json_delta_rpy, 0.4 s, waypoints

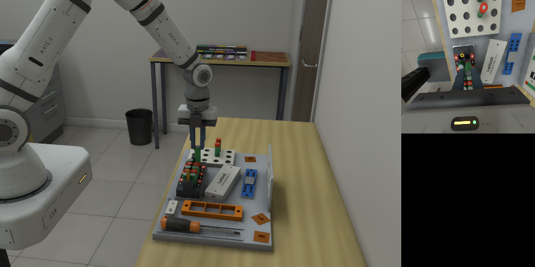R 461 300 946, 0 0 -100, 100 0 0, 17. Base. Camera 613 -664 1440, -13 90 -42, 99 15 0

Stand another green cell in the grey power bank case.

{"arm": {"position": {"x": -0.7, "y": -2.0, "z": -10.8}, "rotation": {"roll": -0.1, "pitch": 0.0, "yaw": 0.0}, "grip": 0.12}}
